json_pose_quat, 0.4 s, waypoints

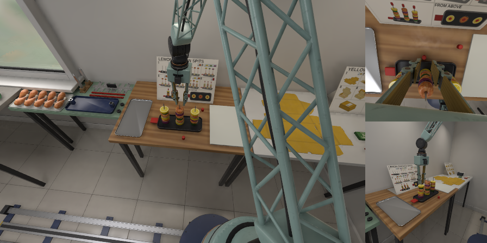R 741 304 134, -2 -1 -100, -8 -100 1, 34. Camera 56 218 786, 62 7 -78, 11 -99 0
{"arm": {"position": [0.741, 0.304, 0.134], "rotation": [0.007, 0.999, -0.041, -0.009], "gripper": 0.034}}

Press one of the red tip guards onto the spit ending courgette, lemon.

{"arm": {"position": [0.746, 0.312, 0.083], "rotation": [0.001, 1.000, 0.000, 0.000]}}
